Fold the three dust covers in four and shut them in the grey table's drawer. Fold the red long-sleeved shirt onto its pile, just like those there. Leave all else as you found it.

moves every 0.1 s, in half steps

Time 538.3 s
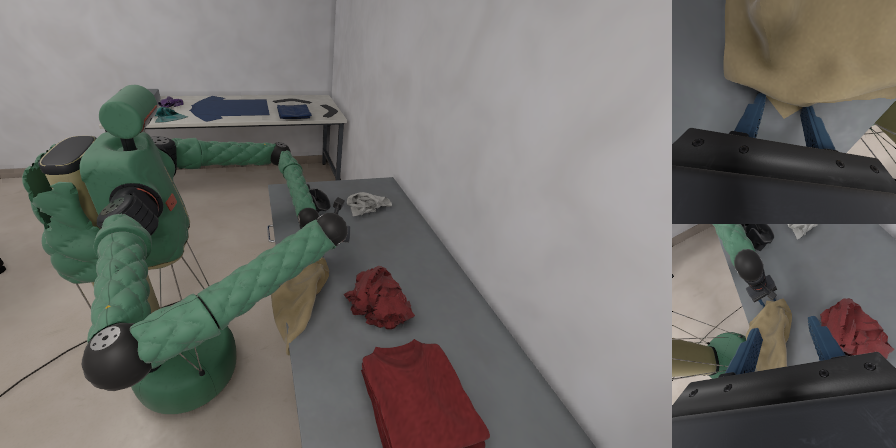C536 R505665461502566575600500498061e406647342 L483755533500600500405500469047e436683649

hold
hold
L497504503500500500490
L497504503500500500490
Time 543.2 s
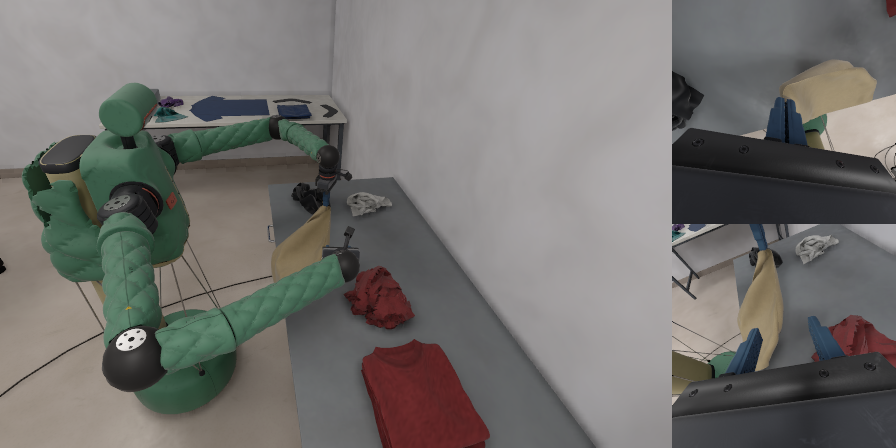C536 R512684467496545589600501504061e412652344 L500692549500600500471500404002e433651656

R506518511510498501500 L510454504500460500500
R506518508508498500500 L512454505500460500500
R506516508508498500500 L510452504501462499500
R506520508508498500500 L509454505501462499500
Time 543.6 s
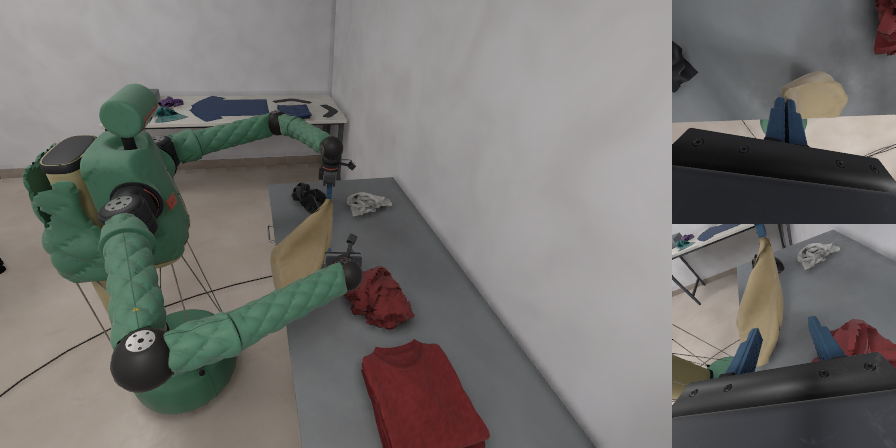C536 R514688469494539592600501506061e414655345 L503683550500600501498501400002e434645655

R506520508508498500500 L509452505499462499500
R506520508508498500500 L510452507499462499500
R506518508510498501500 L512454505500462500500
R506518511510498501500e525522514 L510454504500462500500
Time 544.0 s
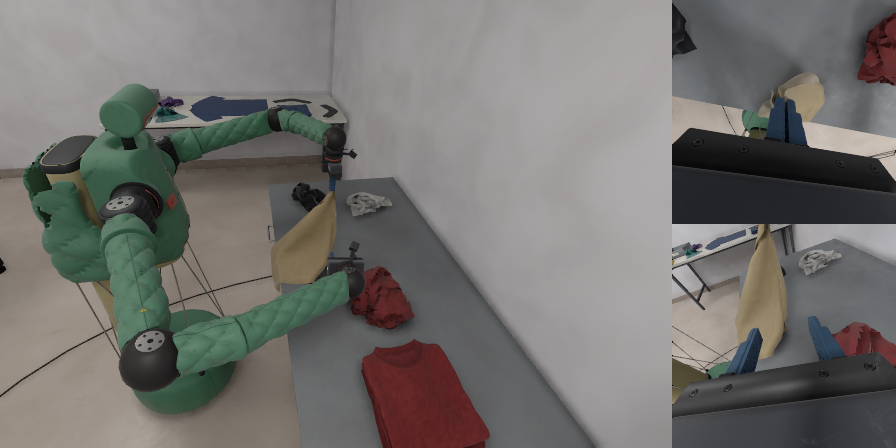C536 R516692470493534594600501507061e416657346 L506676550500600500522500402002e434640653

R506518508508498500500e525526514 L510454504500462500500
R506518508508498500500e524532516 L509454505500462500500e507476480
R506518508507498501500e525536517 L510452504500462500500
R505520510509498502500e527544518 L510450504501460499500
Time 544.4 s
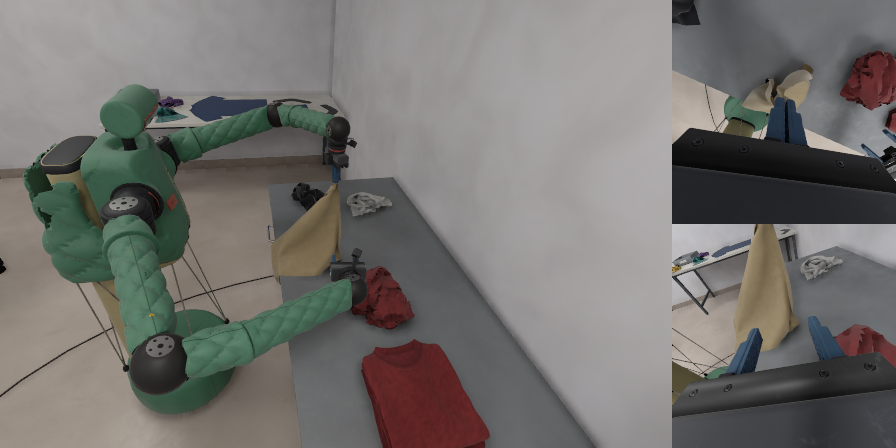C536 R518697472491528596600501509061e419663348 L509665551500600500550500414002e433634651

R505520510510498501500e522552517 L509456505500462500500
R508518509510498501500e519558517 L510452507500462500500
R508518509508498500500e521550519 L510452507499462499500
R506520508508498500500e522550520 L510456504499462499500
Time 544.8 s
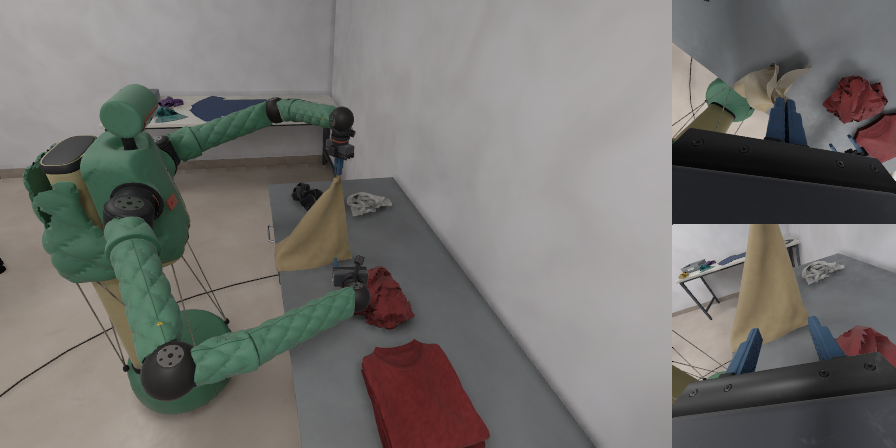C536 R520701473490522597599501511061e421672350 L511658552500600500569500428002e433628649

R506518508508498500500e520554520 L510454504500460500500
R506516508508498500500e517554520 L509454502500462500500
R503514505507498501500e517544520 L507462504501470499500e504472477
R502510504506500500500e515534516 L504470504501478499500e502472480
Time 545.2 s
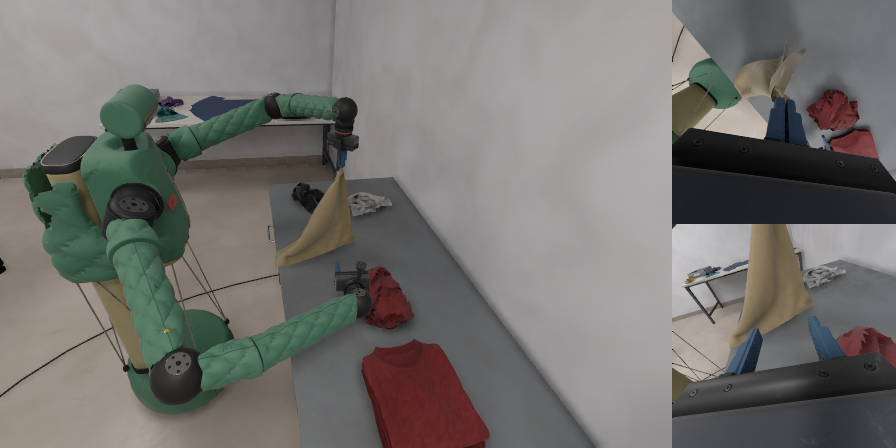C536 R522706474488516598599500512061e422681352 L514649552500600500586500450002e433622647

R500502503503500500500 L500482503500488500500e505486483
L497492503e508498485
hold
hold
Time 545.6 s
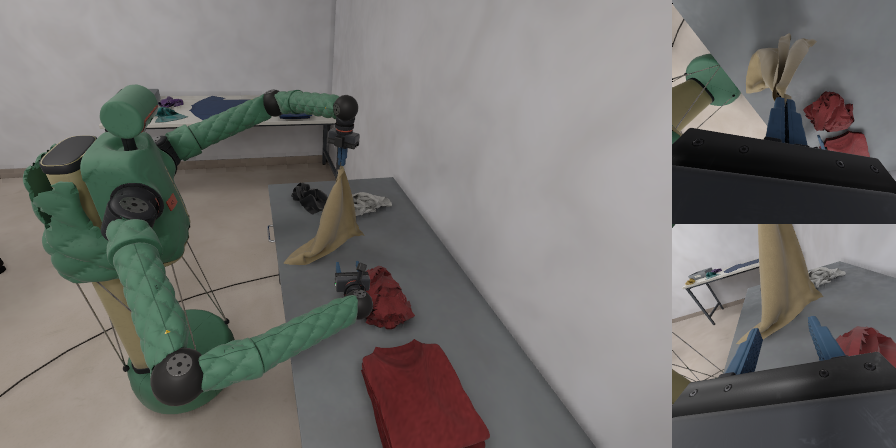C536 R522706475488515598599500512061e422682352 L514648552500600500588500453002e432619646

hold
R496492502 L497492500
R496480502e512494511 L496480502e511492488
R499468501e512480511 L496468502e511478488
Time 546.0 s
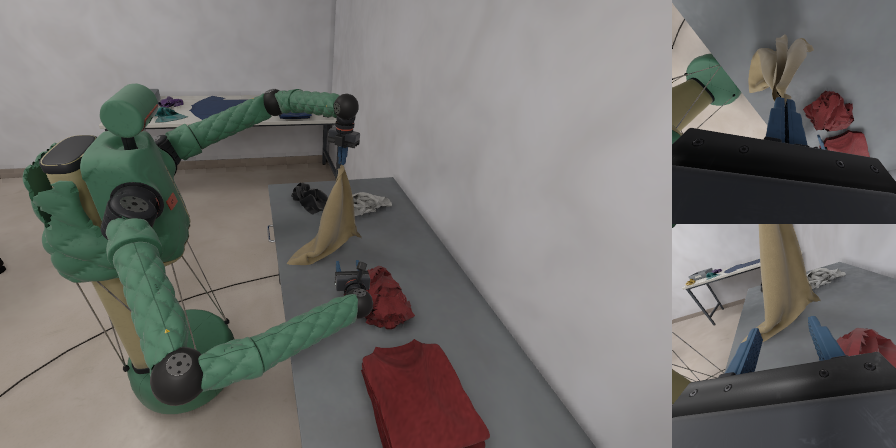C536 R522704475488515598599500512061e422681352 L514645552500600500588500453002e432618646

R499456501e513466512 L496456502e511466488
R496448502e512462511 L496450502e511462485
R496436502e512458508 L497438503e509454484
R499442501e513462509 L496442502e509458484
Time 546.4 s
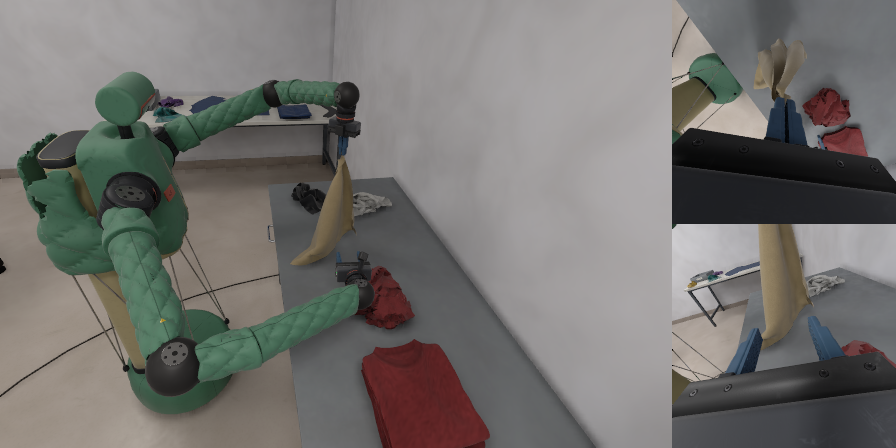C536 R522693475488515598599500512061e422672352 L514635552500600500588500453002e432608646

R499452501e512466511 L496452502e511466485
R497458503e512468511 L496458502e512468487
R497454503e512464511 L499454501e512464487
R496450502e512462511 L497450503e511460485
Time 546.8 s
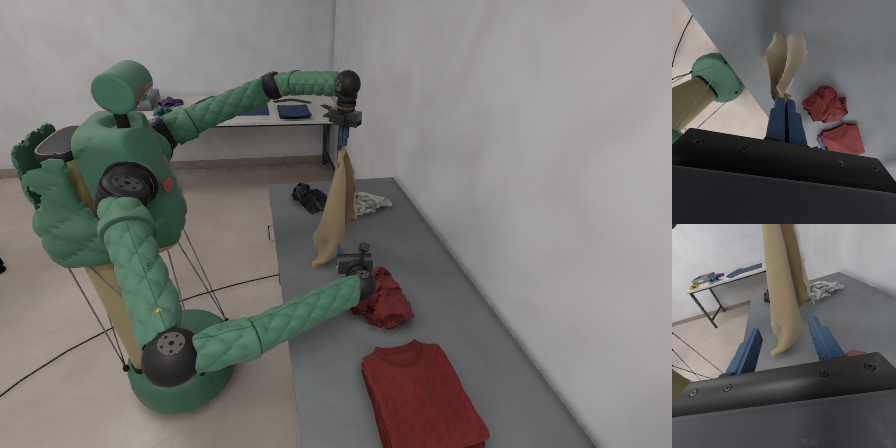C536 R522685475488515598599500512061e422663352 L514626552500600500588500453002e432599646

R497450500e512464511 L496450502e511462485
R496452502e512466511 L495452503e511464485
R497454503e513466512 L496454502e512466487
R496454502e513464512 L497456503e512464487
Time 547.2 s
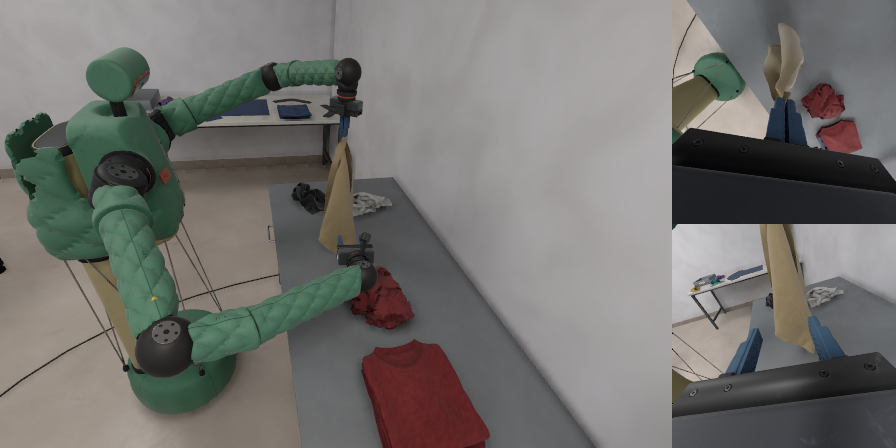C536 R522676475488515598599500512061e422654352 L514617552500600500588500453002e432590646

R499450501e513460512 L497450500e511460485
R497450500e513462512 L496450502e511460485
R496452502e513464512 L496450502e511462485
R496452502e513462512 L497452503e512464487
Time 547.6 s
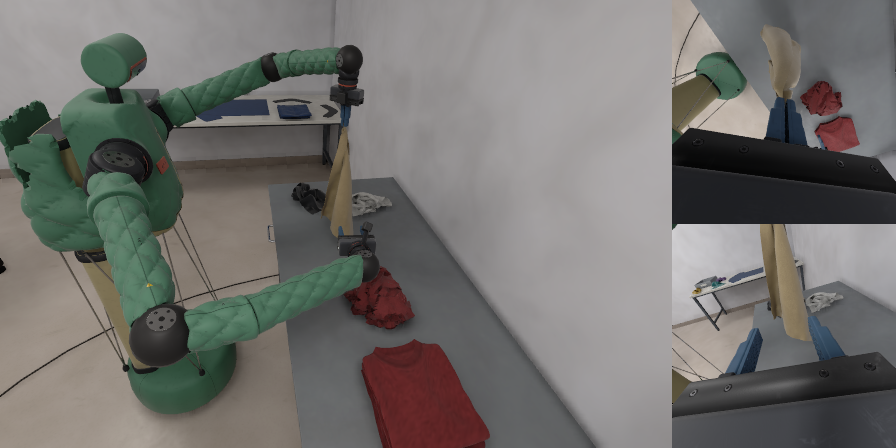C536 R522666475488515598599500512061e422644352 L514607552500600500588500453002e432581646

R497458503e515464513 L496458502e512466487
R499468501e515472513 L496470502e512474487
R497482503e513488512 L496484502e512488487
hold
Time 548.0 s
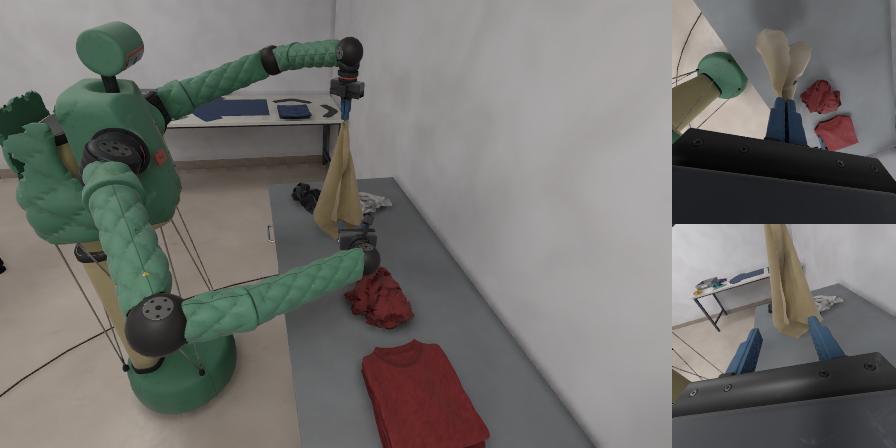C536 R522661475488515598599500512061e422637352 L514603552500600500588500453002e432574646

hold
R497496500
hold
hold
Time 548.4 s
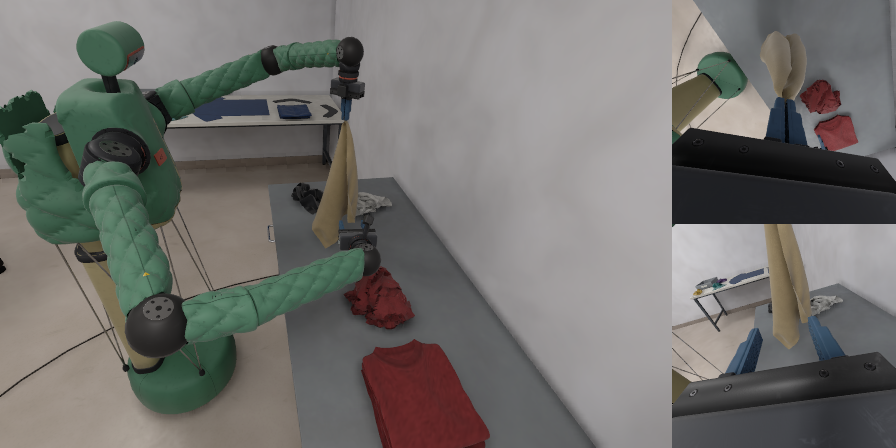C536 R522662475488515598599500512061e422637352 L514603552500600500588500453002e432574646

hold
hold
L497496503
hold
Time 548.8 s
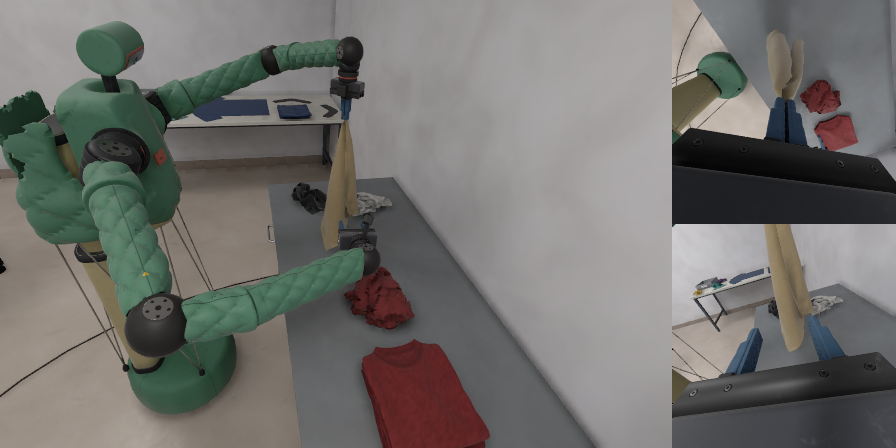C536 R522661475488515598599500512061e422637352 L514603552500600500588500453002e432574647

hold
hold
hold
hold
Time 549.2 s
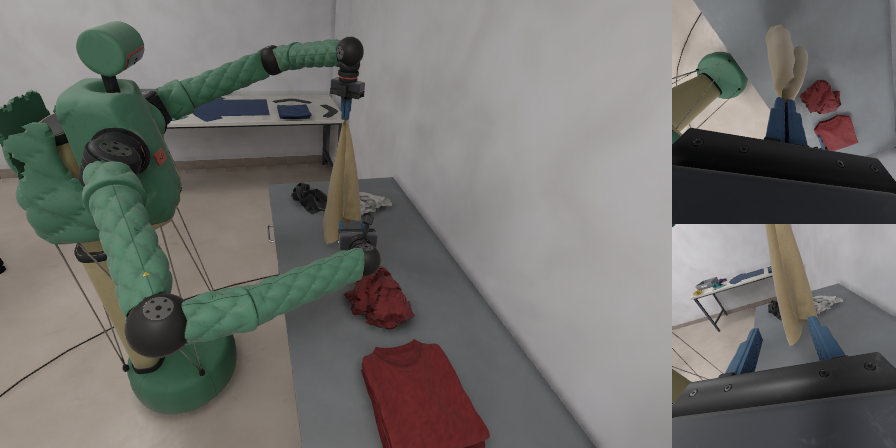C536 R522661475488515598599500512061e422637352 L514603552500600500588500453002e432574646

hold
hold
hold
hold
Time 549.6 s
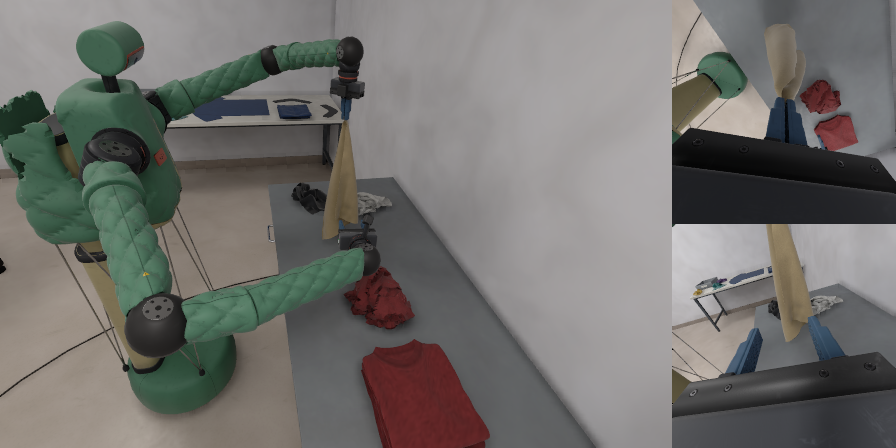C536 R522661475488515598599500512061e422637352 L514603552500600500588500453002e432574646

hold
hold
hold
hold
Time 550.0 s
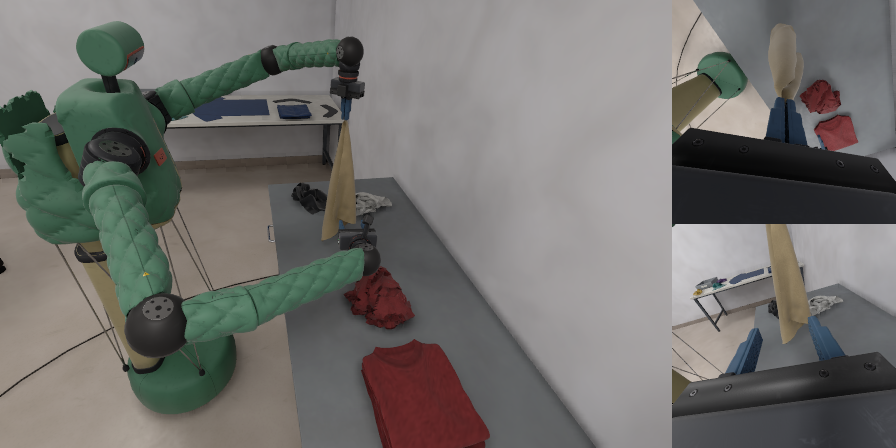C536 R522661475488515598599500512061e422637352 L514603552500600500588500453002e432574646

hold
hold
hold
hold
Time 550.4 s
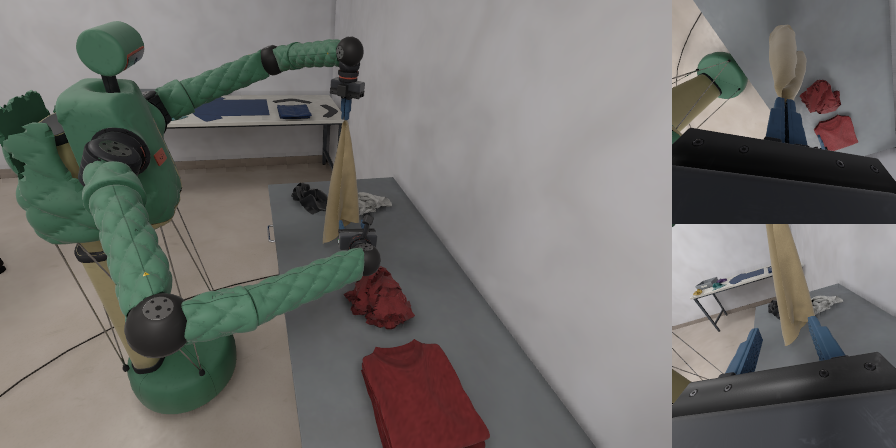C536 R522661475488515598599500512061e422637352 L514603552500600500588500453002e432574646

hold
hold
hold
hold
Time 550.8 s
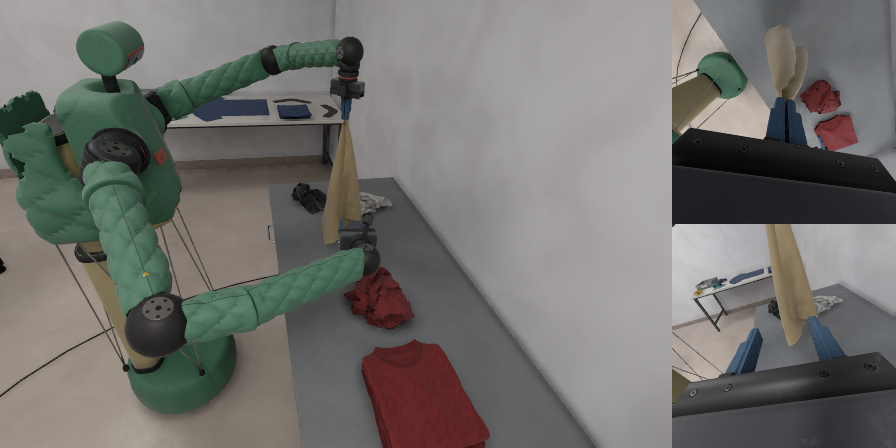C536 R522661475488515598599500512061e422637352 L514603552500600500588500453002e432574646

hold
hold
hold
hold
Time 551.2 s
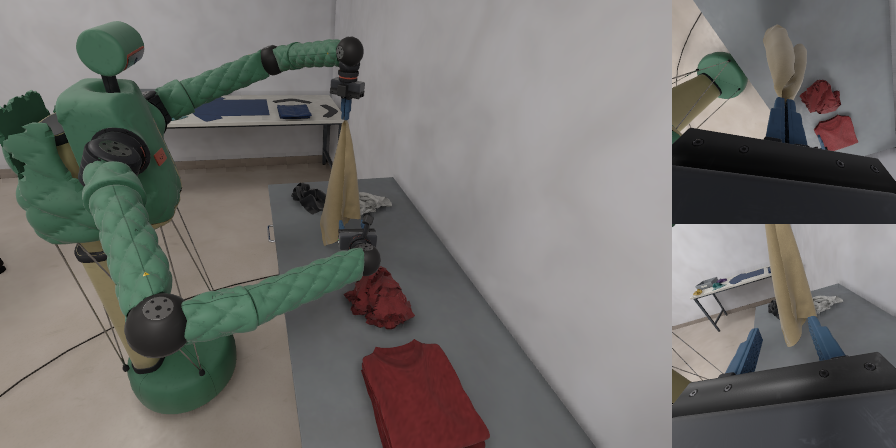C536 R522661475488515598599500512061e422637352 L514603552500600500588500453002e432574646

hold
hold
hold
hold
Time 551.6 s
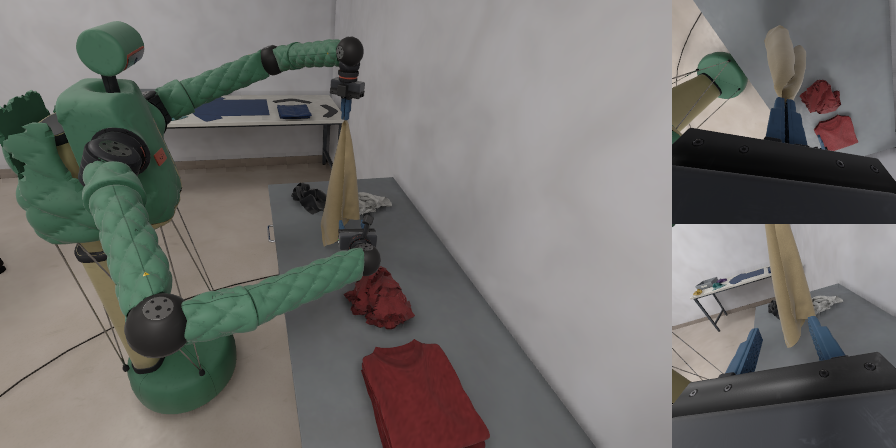C536 R522661475488515598599500512061e422637352 L514603552500600500588500453002e432574646

hold
hold
hold
hold
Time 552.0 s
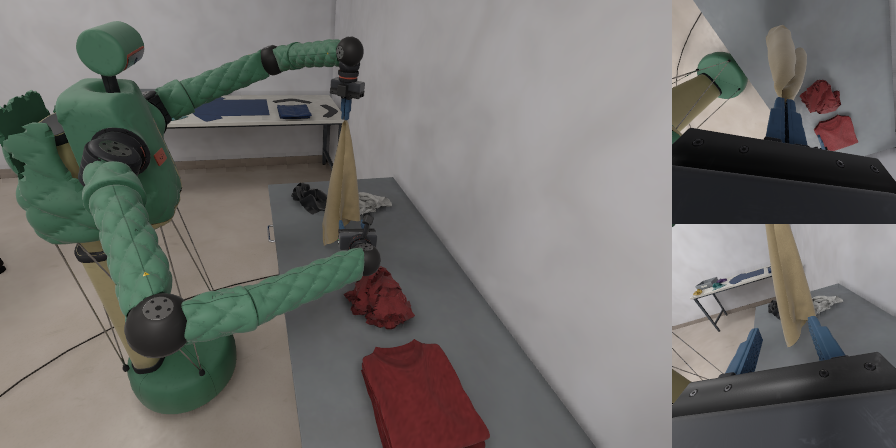C536 R522661475488515598599500512061e422637352 L514603552500600500588500453002e432574646

hold
hold
hold
hold
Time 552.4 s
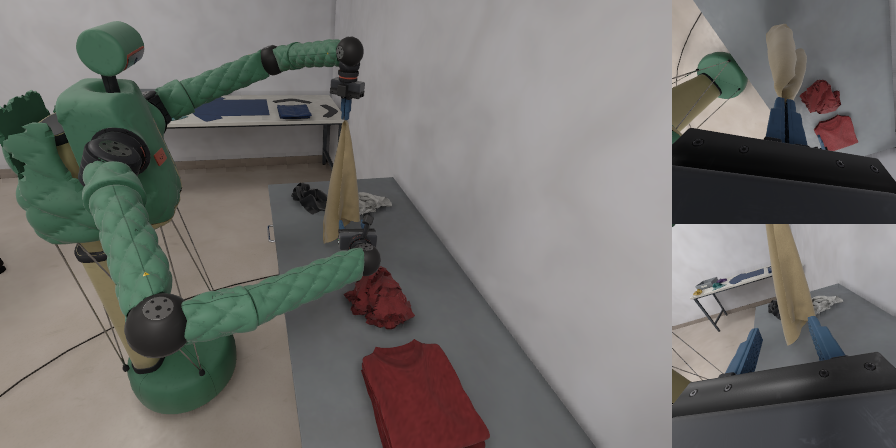C536 R522661475488515598599500512061e422637352 L514603552500600500588500453002e432574646

hold
hold
hold
hold
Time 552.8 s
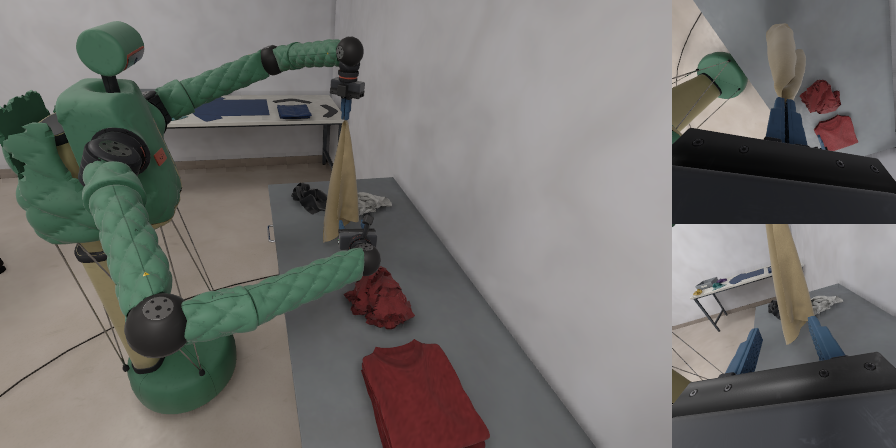C536 R522661475488515598599500512061e422637352 L514603552500600500588500453002e432574646

hold
hold
hold
hold
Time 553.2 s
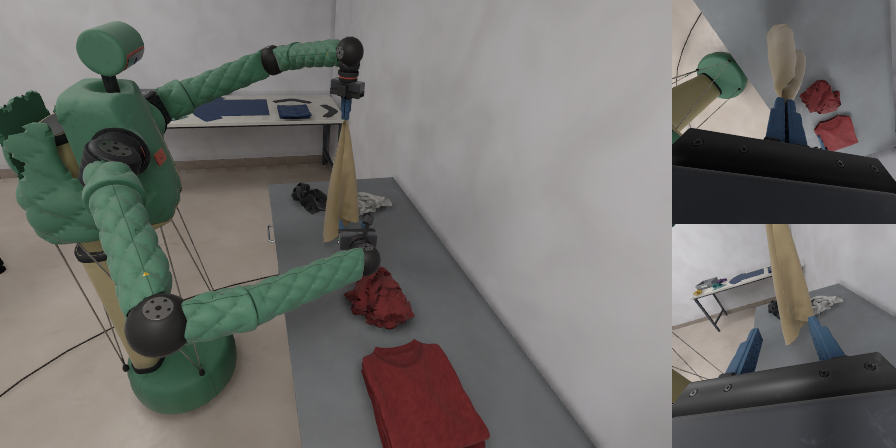C536 R522661475488515598599500512061e422637352 L514603552500600500588500453002e432574646

hold
hold
hold
hold
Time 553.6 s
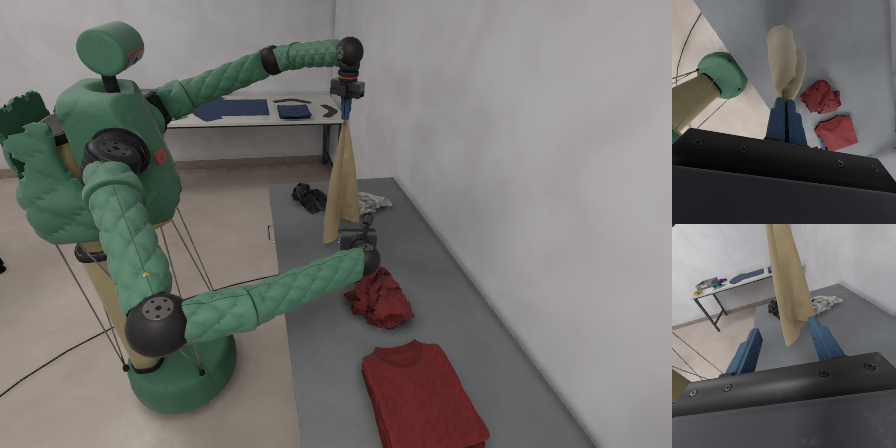C536 R522661475488515598599500512061e422637352 L514603552500600500588500453002e432574646

hold
hold
hold
hold
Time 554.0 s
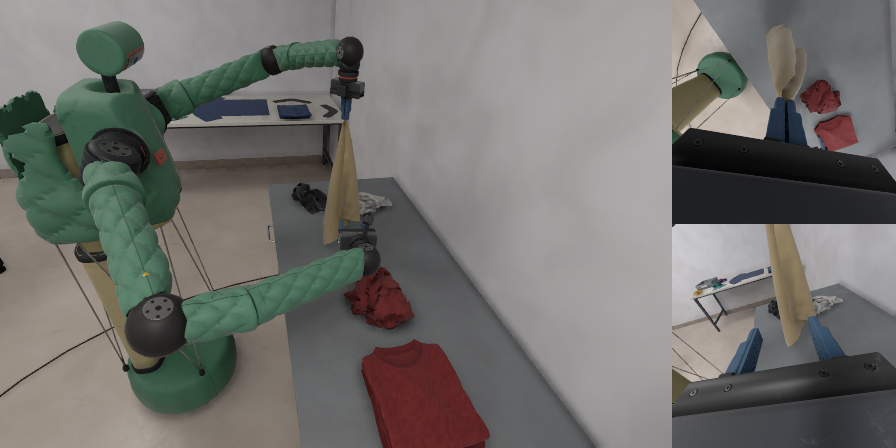C536 R522661475488515598599500512061e422637352 L514603552500600500588500453002e432574646

hold
hold
hold
hold
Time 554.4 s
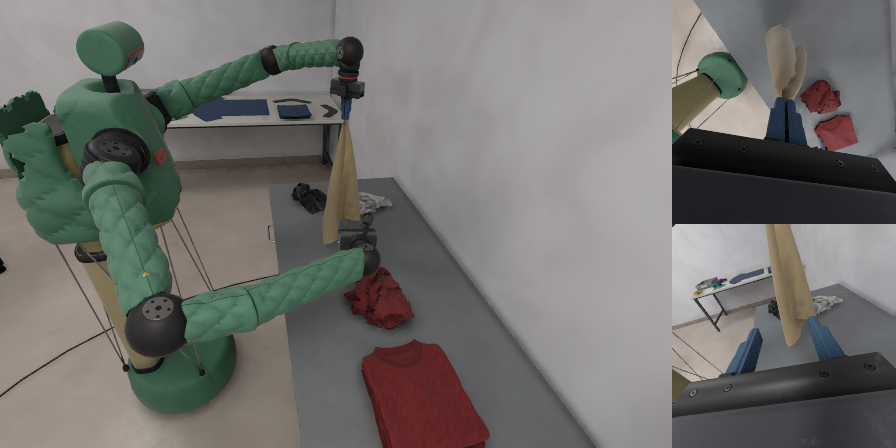C536 R522661475488515598599500512061e422637352 L514603552500600500588500453002e432574646

R498510517e518528519
R498528536503500500500e526548528
R498550560e529582542
R500562572503502500500e528602552
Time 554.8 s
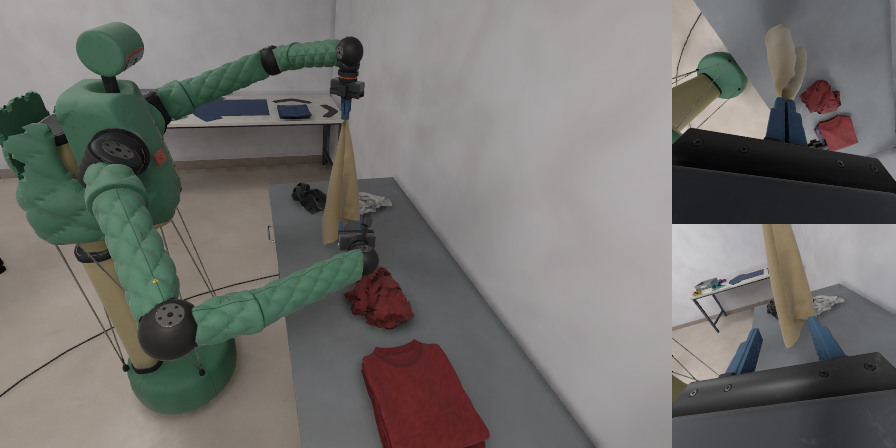C536 R522669483488514598599500512061e424645355 L514603552500600500588500453002e432574646

R499568579504502501500e526614561
R499568579506502500500e521622567
R497566581e516628576
R496564582503502500495e512622580
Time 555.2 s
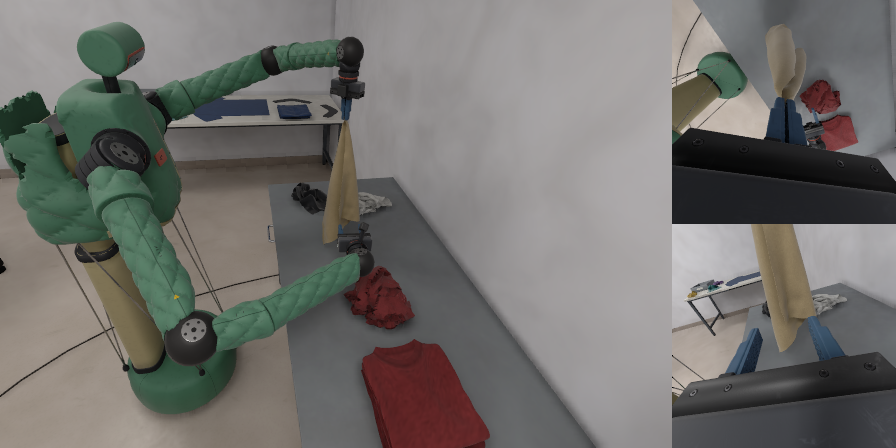C536 R523683499489511599599500511061e427667366 L514603552500600500588500453002e432574646

R491560588e516600578
R488552591503502500489e522572571
R487540596e529550566
R484534596500502500497
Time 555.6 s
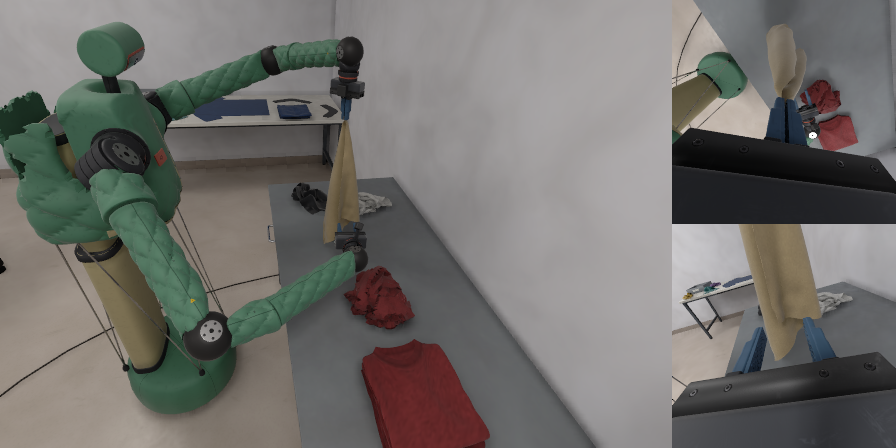C536 R521694518489509599599500511046e430683379 L514603552500600500588500453002e432574646

R485526580
R486518557
R490508532
R495500512
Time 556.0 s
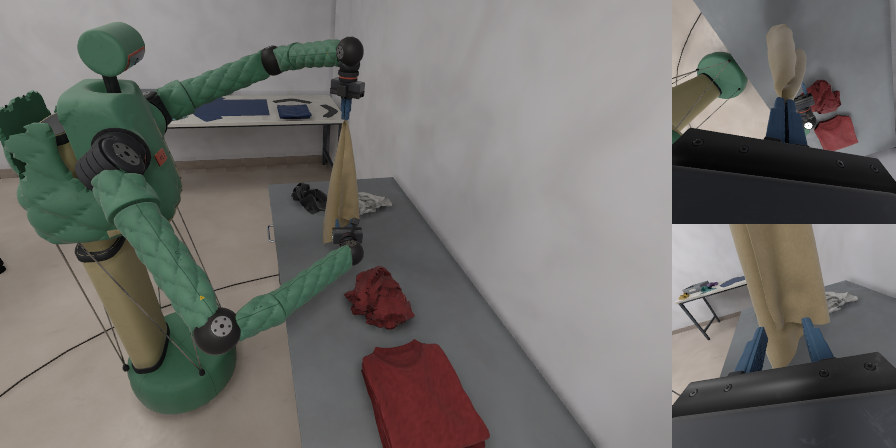C536 R519698528490509599600500510046e432687386 L514603552500600500588500453002e432574646

hold
hold
hold
R495498512
R493500523
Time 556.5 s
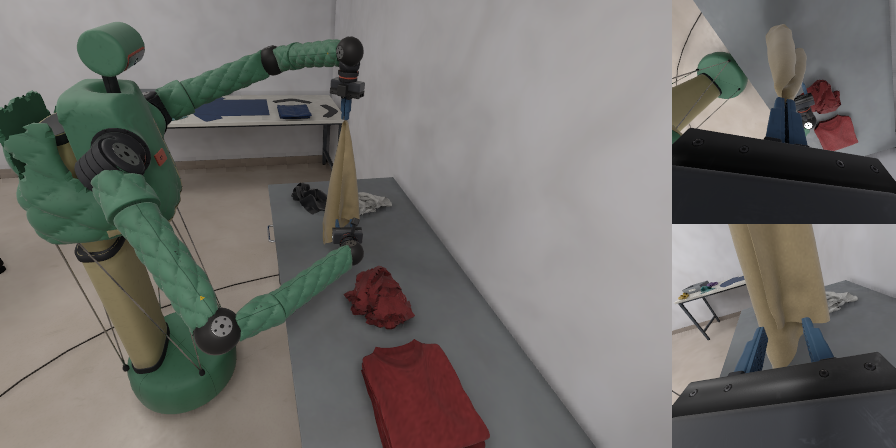C536 R519698528490510599600500510046e433687386 L514603552500600500588500453002e432574646

R491502537
R490502544
R489502549
R489502549e522510538
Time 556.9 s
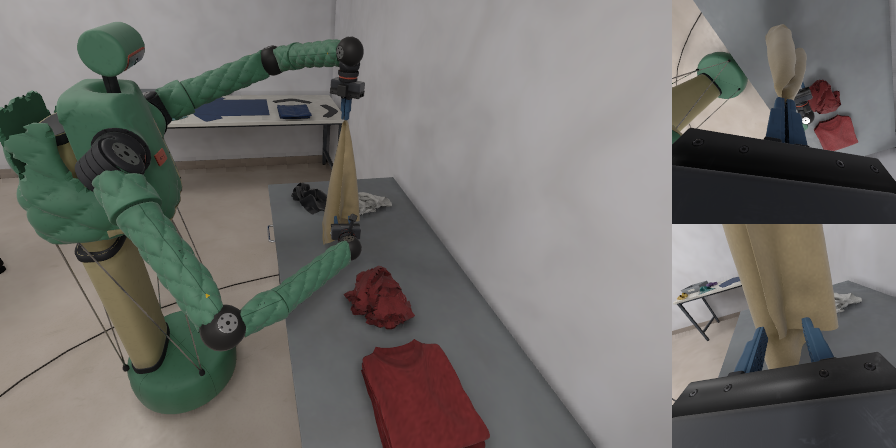C536 R517699537490509599599500510046e435690391 L514603552500600500588500453002e432574646

R489502539
R492500527
R494498516
hold
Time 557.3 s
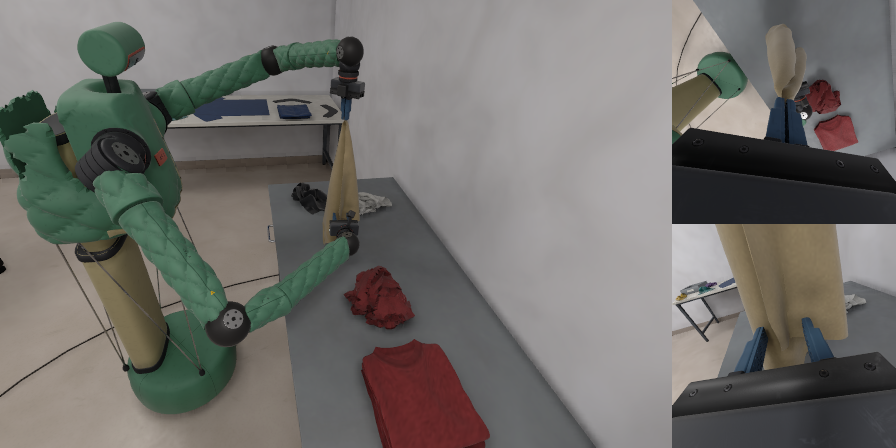C536 R516700542490510599599500510046e437690394 L514603552500600500588500453002e432574646

hold
R497498500500500500460
R497498503500500500460
R497496503500500500460
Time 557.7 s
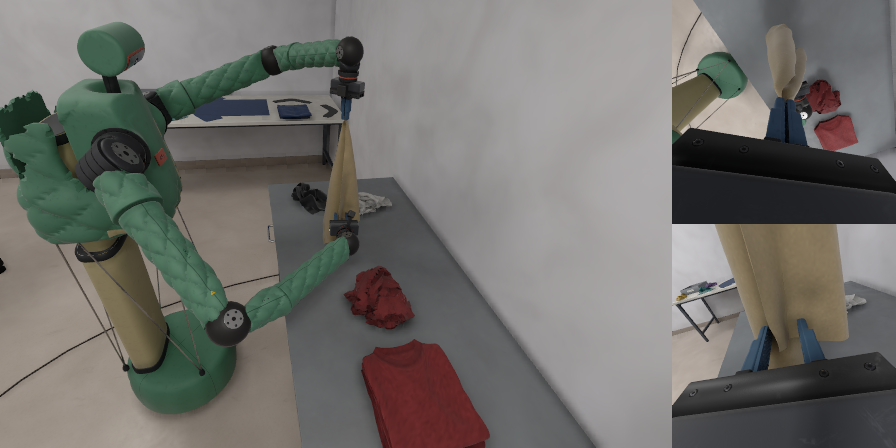C536 R516700543490509599599500510023e437690394 L514603552500600500588500453002e432574646

R497496503500500500477
R497496500
hold
hold
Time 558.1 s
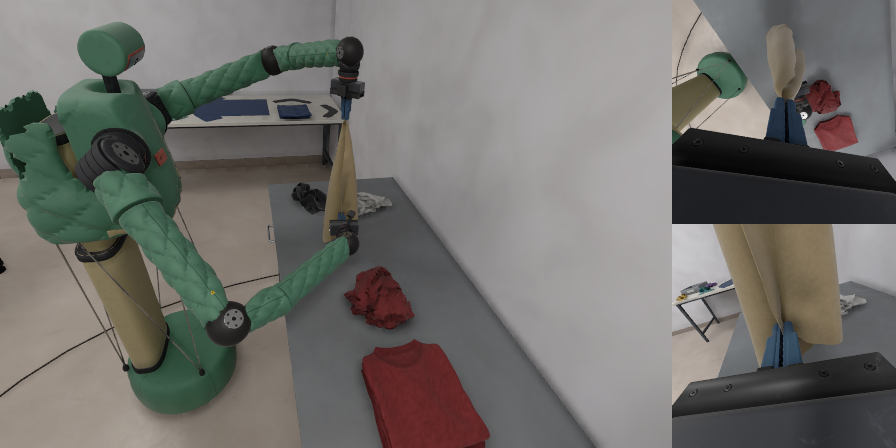C536 R516700543490509599599500510002e437690394 L514603552500600500588500453002e432574646

hold
R497490495494500497500 L491502508500506500500
R494480486487498496500 L483508517500514500500
R490468475477498496500 L475514526500524500500
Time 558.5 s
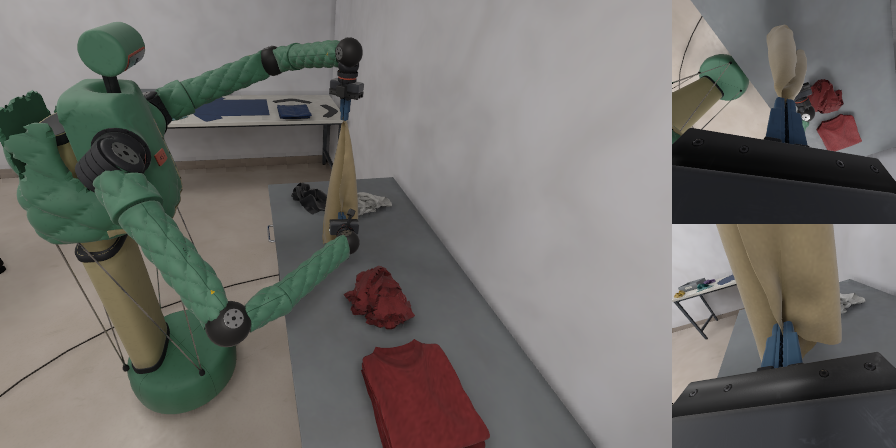C536 R516698541490513599599499510002e438687392 L513604553500600500586500449002e431575648

R487460470470496495500 L468518530500532500500
R489456464468496493500 L465520533500534500500
R488456462468496493500 L465522536500536500500
R489456461468496493500 L467522534500536500500
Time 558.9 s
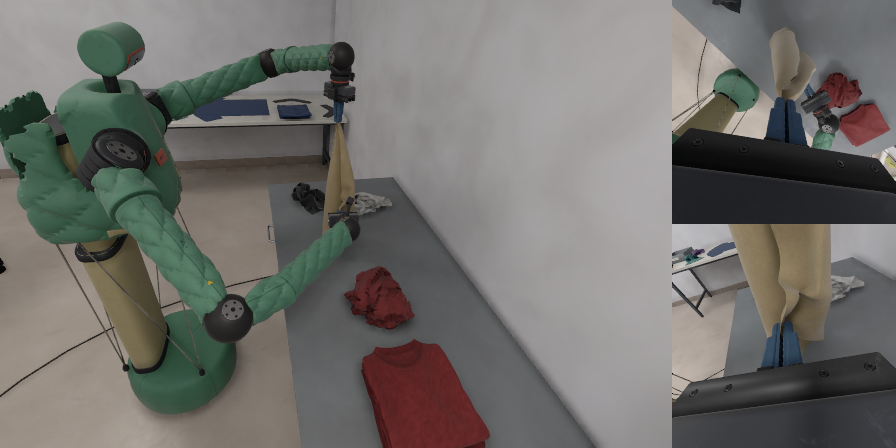C536 R514691534489533594599498513002e442670383 L507608560500600500572500430002e428579656

R489456461466496493500 L467524534499536501500
R489456461467496495500 L467522534500534500500
R488456462468496493500e519428488 L465522533500534500500
R489456461468496493500 L465520533500536500500
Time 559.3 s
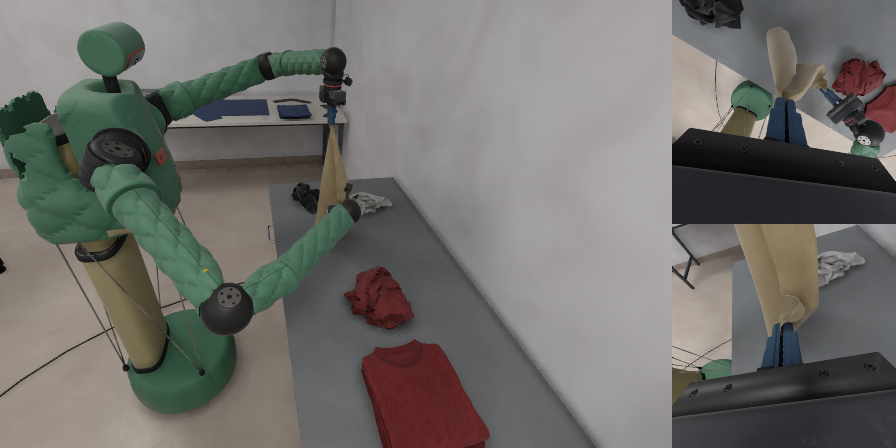C536 R512683526489554583599497515002e445653377 L501614566500600500552500415002e423584664

R488452462468496493500 L465522533500536500500
R485454465467498495500 L467520534500534500500
R484450467467498495500 L467522534500536500500
R480448471467498495500 L467522534499536501500
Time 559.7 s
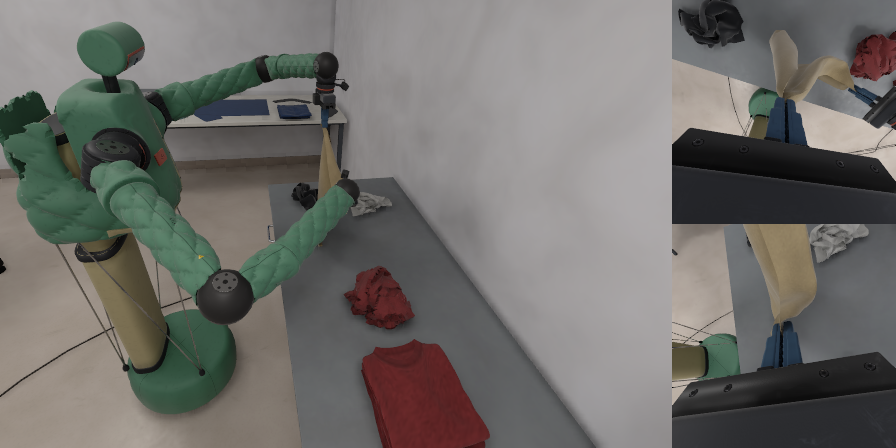C536 R510673518490572569598496518002e446640374 L494618573501600500529500404002e418588671

R476446473467498495500 L467524534499536501500
R476444476467498495500 L465522533500534500500
R474444475467498495500 L465522536500534500500
R473444476467498495500 L465522533500536500500
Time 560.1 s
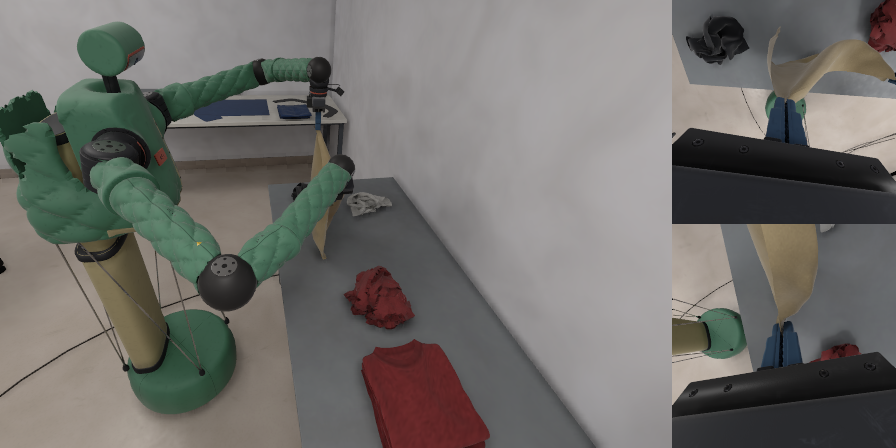C536 R506663513493586551598497519002e449630375 L488624580500600500504500400002e412593678

R473442476470498495500e524452524 L467522534500536500500
R475442477469498496500e523450526 L468522533500534500500e476518524
R475444477469498496500 L466522532500534500500e476520524
R475442477467498495500 L465522533500536500500
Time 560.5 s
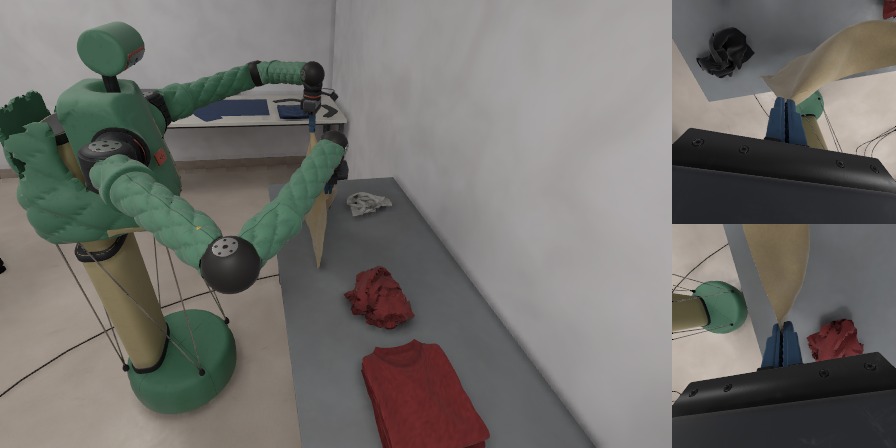C536 R501652507495595531598498521002e451619377 L482629586500600500479500402002e406597685

R473442476467500495500 L465524533500536500500
R473440476467500495500 L467520534500534500500
R475442477470498495500 L469520531500534500500
R479450481474498496500 L473518527500528500500
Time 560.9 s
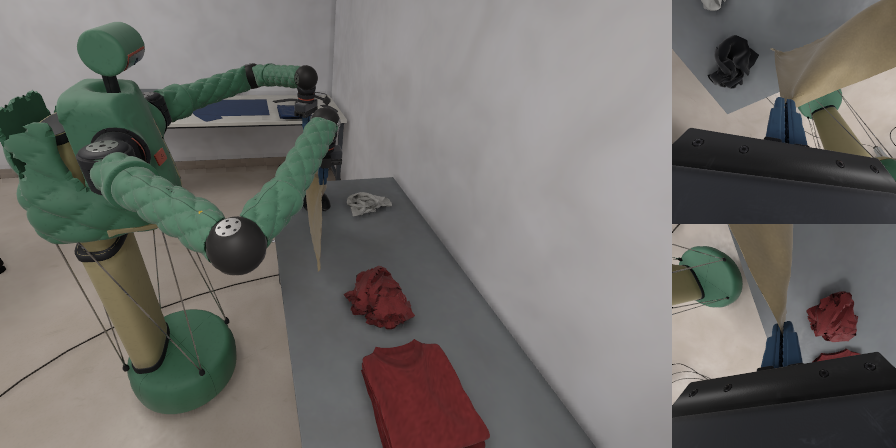C536 R496640502499600509598499522002e454610380 L475634593501600500455500410002e399602691

R485464487480500498500 L480512520501520501500
R491480492 L488504511501510501500
L493500502500504500500
L497498497
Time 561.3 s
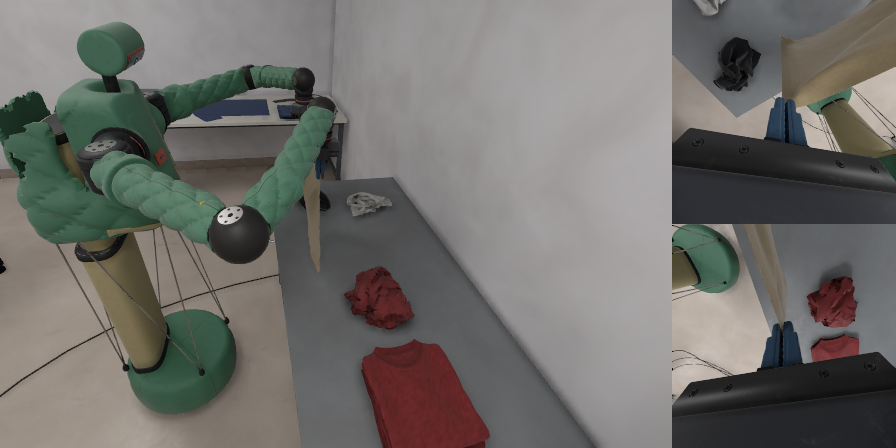C536 R494636500500600500598500521002e456606382 L473636596500600500447500415002e396603693

hold
hold
hold
R494498500
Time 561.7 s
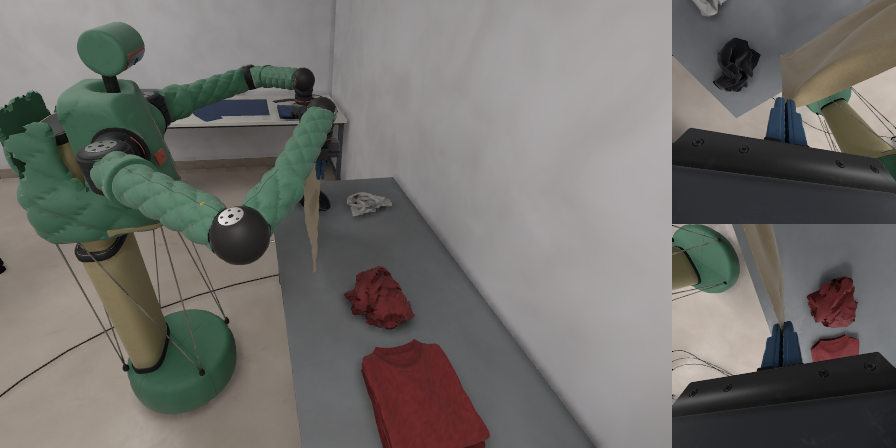C536 R494636500500600501598500522002e456606382 L473636595500600500447500415002e396603693

hold
hold
hold
hold
